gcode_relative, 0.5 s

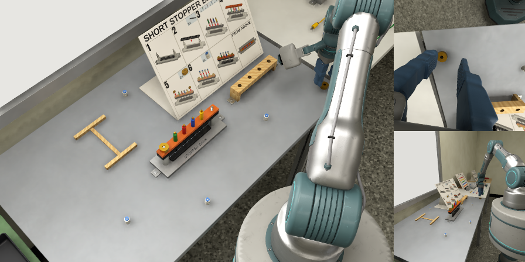R 388 -502 71, 0 1 -100, 25 97 1, 42. Camera -98 416 1187, 43 -36 -82, -64 -77 0

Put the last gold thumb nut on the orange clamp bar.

G91 G1 X0.7 Y-22.8 Z-12.9 A0.0 B0.1 C1.2 S42.3
